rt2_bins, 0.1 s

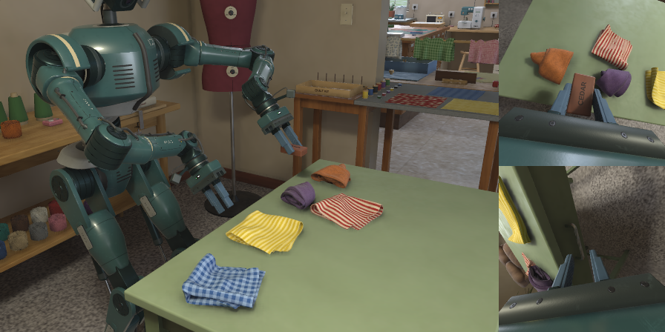R 421 -12 787, 64 0 -77, -77 1 -64, 30. L 526 196 917, 64 0 -77, 0 -100 0, 39. Base. Camera 1148 -985 1362, -51 78 -35, 84 55 -2

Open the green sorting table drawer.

0 133 129 123 128 121 128 184 128 128 128 128 128 128 184 128 128 128
